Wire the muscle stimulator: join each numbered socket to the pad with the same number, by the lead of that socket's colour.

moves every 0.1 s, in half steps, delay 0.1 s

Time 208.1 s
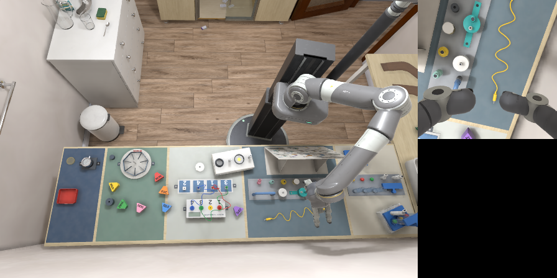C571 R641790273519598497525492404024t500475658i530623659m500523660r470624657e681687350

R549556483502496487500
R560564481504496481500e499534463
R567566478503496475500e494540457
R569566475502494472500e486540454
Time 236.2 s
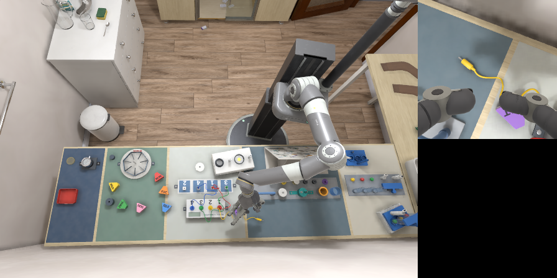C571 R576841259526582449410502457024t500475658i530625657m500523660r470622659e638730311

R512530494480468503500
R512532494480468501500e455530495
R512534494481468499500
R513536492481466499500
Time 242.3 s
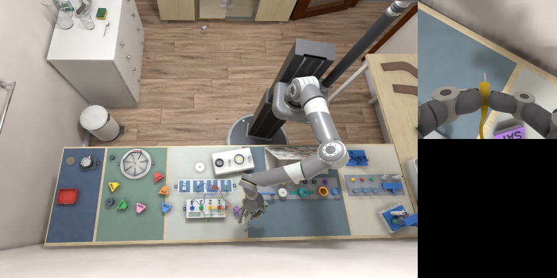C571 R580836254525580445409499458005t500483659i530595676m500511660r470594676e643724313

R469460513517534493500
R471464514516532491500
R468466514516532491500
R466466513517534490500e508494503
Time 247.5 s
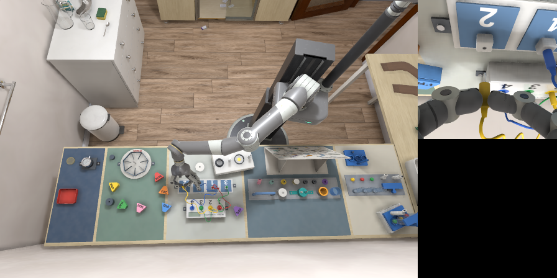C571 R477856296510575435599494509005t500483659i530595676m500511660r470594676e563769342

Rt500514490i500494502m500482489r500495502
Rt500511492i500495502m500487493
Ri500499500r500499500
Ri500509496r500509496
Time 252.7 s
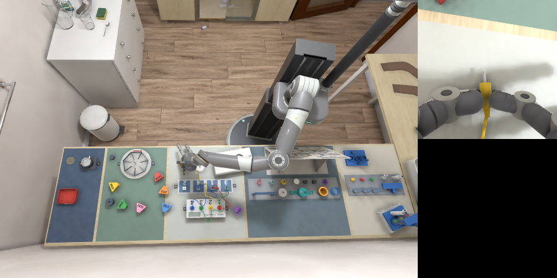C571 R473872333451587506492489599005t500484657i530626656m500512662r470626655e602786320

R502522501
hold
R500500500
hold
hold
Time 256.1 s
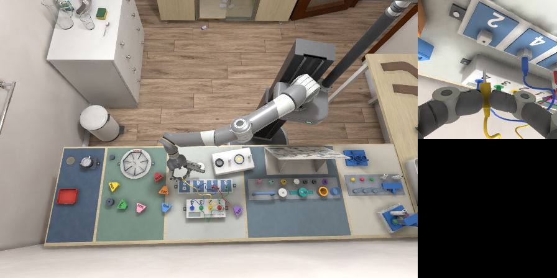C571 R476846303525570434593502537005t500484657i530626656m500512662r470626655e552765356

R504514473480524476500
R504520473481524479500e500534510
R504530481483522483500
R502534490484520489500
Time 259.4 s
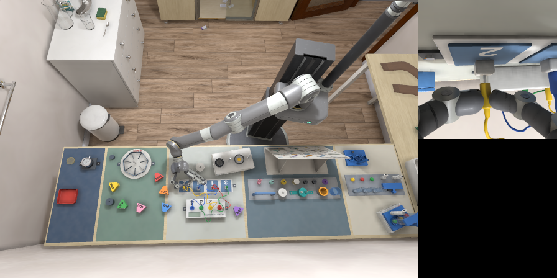C571 R477866297519551416598489516005t500484657i530626656m500512662r470626655e549786374

hold
Re494498508
Re493496510
Re494500508
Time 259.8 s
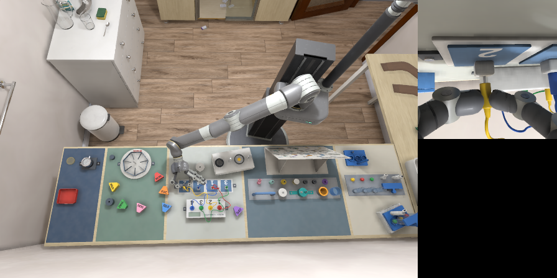C571 R477867297519550416598489515005t500484657i530626656m500512662r470626655e549785376

R500504500e499516512
R500510500e503532520
R502512501e502522511
R504510501e498504499
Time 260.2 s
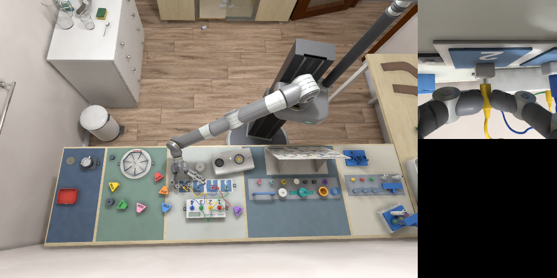C571 R477868297519551416598489516005t500484657i530626656m500512662r470626655e549789378

Re498498496
hold
hold
hold
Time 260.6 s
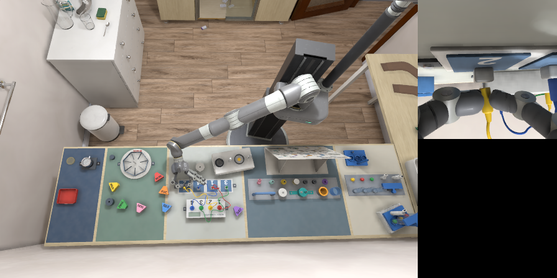C571 R477868297519551416598489516005t500484656i530626656m500512662r470626655e549788378

hold
hold
Rt500499501i500499501m500502497r500498501
R500500500t500491502m500511497
R498492499508498503500t500489503m500513497
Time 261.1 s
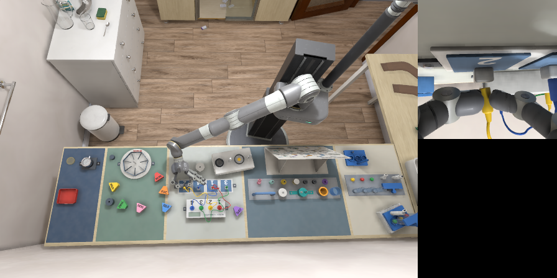C571 R477869297519551416598489515006t500484657i530626656m500513661r470625657e549788378

R500482497514496508500t500492501m500509499
R501476496520496509500t500497500m500502501
R502480497526494511500t500500499
R502480494531492515500t500501500
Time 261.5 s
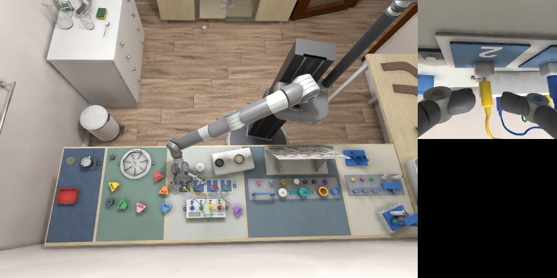C571 R477866297518561423598492517024t500475658i530625656m500523660r470624657e548770366

R501484491531492515500m500499500
R501486488530494513500
R501492491528494512500
R500496493519496508500
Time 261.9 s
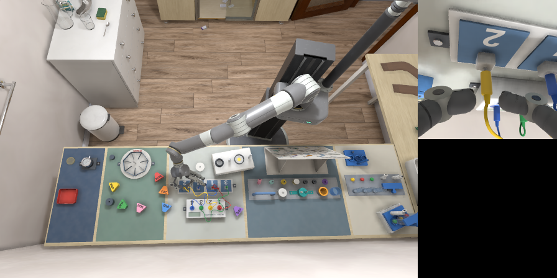C571 R477863295514578439598498521023t500476658i530625656m500522660r470624657e552759355

R501500496509498504500
hold
hold
R502500501t500504500m500496500
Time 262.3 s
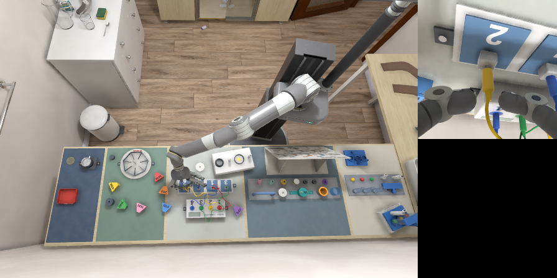C571 R477863295513582444598500522023t500476658i530625656m500522660r470624657e553759354

R500500503t500505500m500495500
Rm500495500
Rt500504500m500495500
Rt500503500m500495500
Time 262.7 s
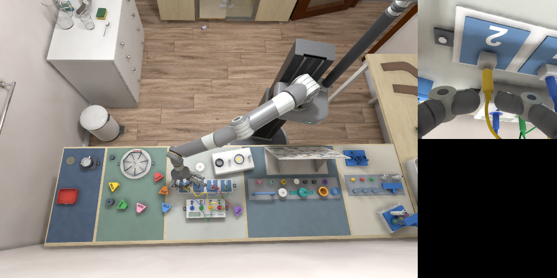C571 R477863295513582444597500522012t500481658i530625656m500516660r470624657e553759354

Rt500503500m500495500
Rt500504500m500495500
Rt500504500m500495500
Rt500505500m500501500
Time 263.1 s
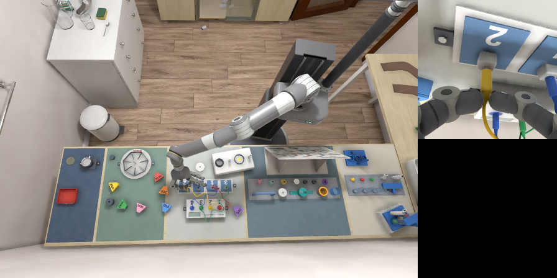C571 R477863295513582444597500522005t500484659i530625656m500512661r470624657e553758354

R500500500t500503498i500498501m500494497r500500501
Rt500503497i500496504m500493496r500499502
Ri500495504r500496504
Ri500495504
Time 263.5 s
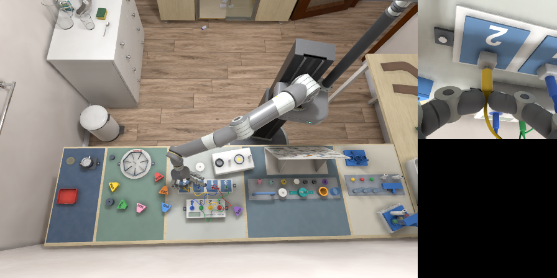C571 R477863295513582444597500522002t500485658i530623659m500510660r470624658e553758354

Ri500498502
Rr500498502
hold
hold
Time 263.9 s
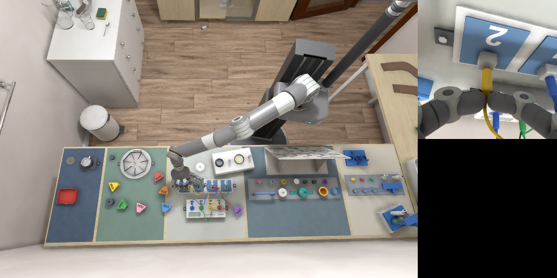C571 R477863295513582444597500522002t500485658i530619662m500510660r470621661e553758354

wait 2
Ri500506495r500506494
hold
Ri500506495r500506494
Rr500506494
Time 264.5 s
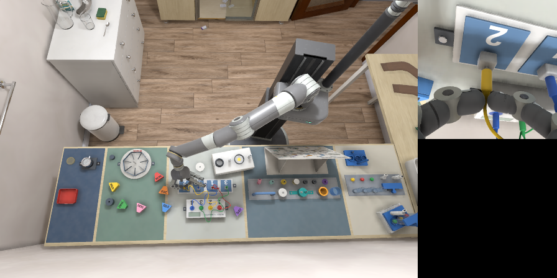C571 R477863295513582444597500522002t500485658i530623659m500510660r470622660e553758354

hold
hold
hold
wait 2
R500508500
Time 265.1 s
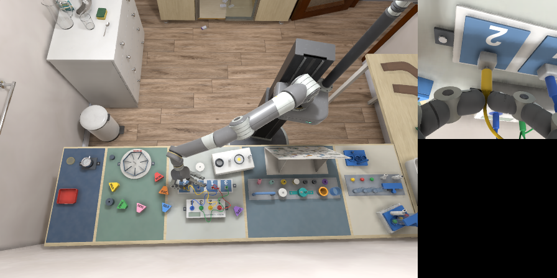C571 R477863295513582444597500522002t500485658i530626656m500510660r470623658e553758354

R500516500
R502520501r500505495
R502524501
R502524501
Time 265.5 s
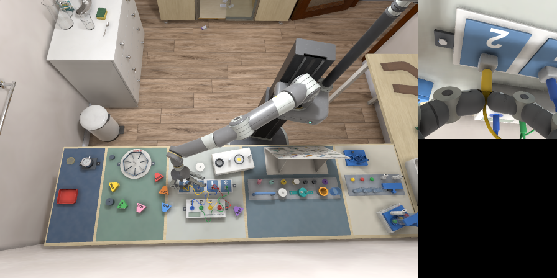C571 R477864295513582444597500522002t500485657i530626656m500510659r470624658e553761355

R501520498
hold
hold
hold
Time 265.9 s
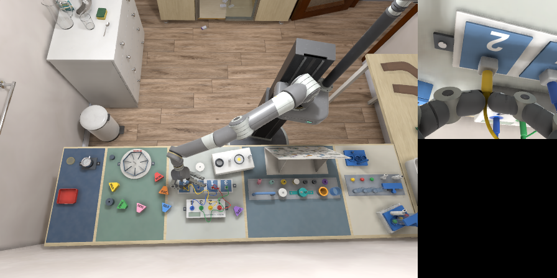C571 R477865295513582444597500522002t500485656i530626656m500511658r470624657e552761355

hold
R502508501
R500500500
R500498500
hold
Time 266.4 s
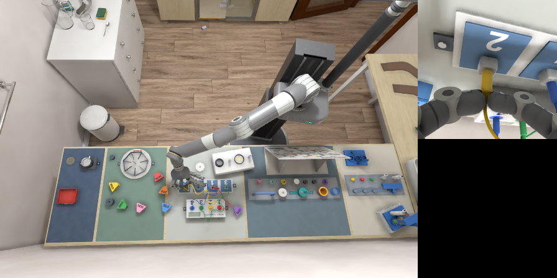C571 R477864296513582445597500522002t500485657i530626656m500510659r470624657e553760354

hold
hold
Rt500496501i500499501m500507501r500500499
Rt500486502m500517501
Rt500475500m500529500
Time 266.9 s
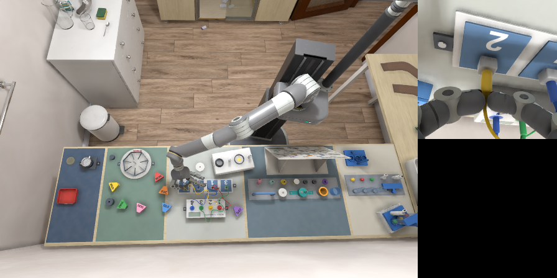C571 R477864295513582444597500522006t500484658i530626656m500513659r470622659e553760355

Rt500476505i500499501m500527510
Rt500479515m500523518r500504496
Rt500481517m500514515
Rt500488512m500507508r500505495
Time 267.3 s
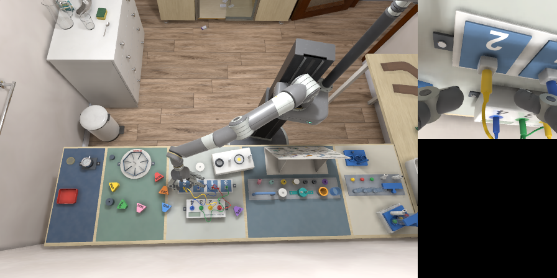C571 R477864295513582444597500522067t500456668i530625657m500546674r470620661e553760355

Rm500502502r500506494
Rr500506493
Rr500507492
Rr500507491
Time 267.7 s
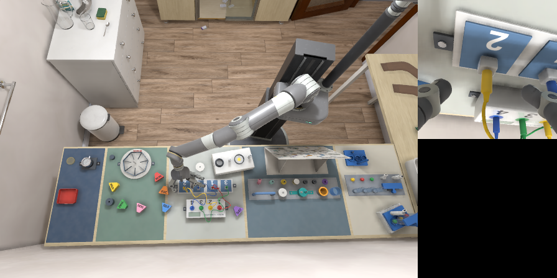C571 R477864295513582444597500522081t500446677i530625657m500550678r470621660e553760355

Rr500504496
Rr500503497
hold
Rr500503497
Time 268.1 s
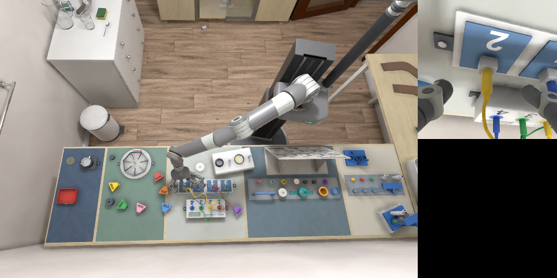C571 R477864295513582444597500522080t500447676i530625657m500550678r470621660e553760355

Rr500503497
R499498504
R495488521r500503497
R491472540r500503497
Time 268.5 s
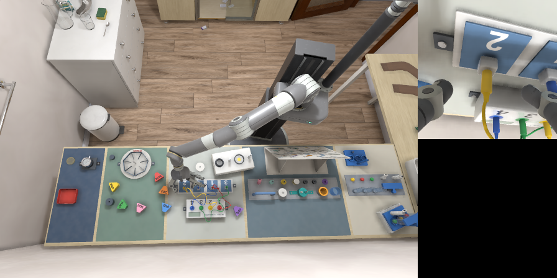C571 R477864296513582444597500522080t500448676i530625657m500550678r470621661e552759355

R486454558500502500500r500503497
R483442569500504500500r500503497
R487432571500508500500r500503497
R496426568500514500500r500503497
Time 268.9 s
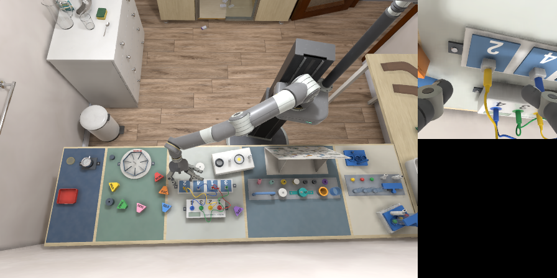C571 R474853309511582444598500520080t500448676i530625657m500550678r470619662e551744357

R517418556501516498500r500503497
R538416544501516498500r500503497
R550418533501518498500
R555420529501516498500r500505496
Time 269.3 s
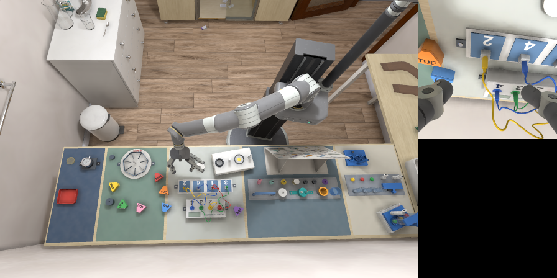C571 R478836321503582442600501507080t500447676i530625657m500550678r470616665e558720355

R549428524501512498500r500506495
R538440519501510498500r500506495
R525454513501506498500r500505496
R517466507501502498500r500505496
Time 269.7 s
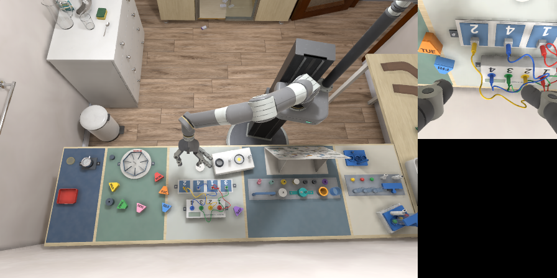C571 R488821326497582442600501497080t500447676i530625657m500550678r470619662e568703355

R510482502r500504496
hold
Rr500503497
R497500500r500503497
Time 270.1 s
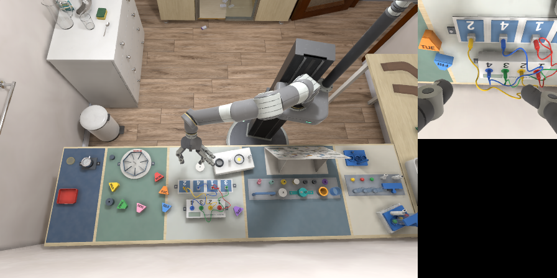C571 R490818327498582443600500496080t500447676i530625657m500550678r470621661e569701355

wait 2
Rr500503497
hold
Rr500503497
Rr500503497
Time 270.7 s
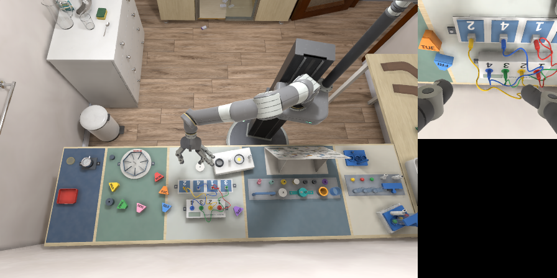C571 R489818327498582443600500497080t500447676i530625657m500550678r470618663e569702355

Rr500503497
Rr500503497
Rr500503497
hold
Rr500505496
Rr500506495
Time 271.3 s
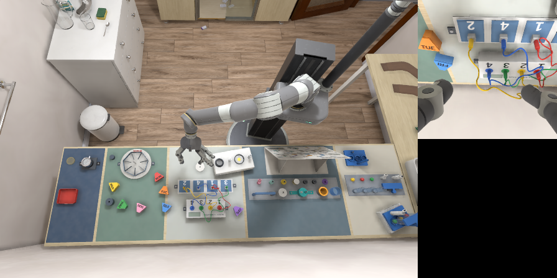C571 R489818327498582443600500497080t500447676i530625657m500550678r470616664e569702355

Rr500506495
Rr500505496
Rr500505496
Rr500504496
hold
Rr500503497
Rr500503497
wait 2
Rr500503497
hold
Rr500503497
Rr500503497
Rr500503497
Rr500507494
hold
Rr500508493
Rr500503497
done
